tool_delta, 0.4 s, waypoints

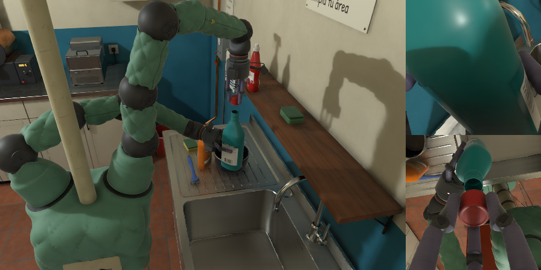R 122 515 1025, 0 100 0, 55 0 -83, 34. L 143 732 1029, 85 0 -53, -53 0 -85, 96. Camera 1970, 0 55 83, 100 0 0

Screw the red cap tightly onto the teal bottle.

R502501542500500500486 L501500500500500500470
